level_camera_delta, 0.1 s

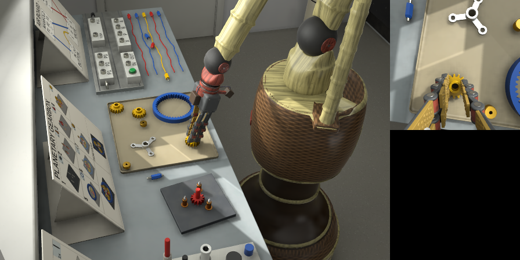R 33 1042 1122, -23 97 -11, -43 0 90, 21. Base. Camera 1085, 3 67 74, 100 -4 0

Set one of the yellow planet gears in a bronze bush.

R500486499500500500479 B500500500
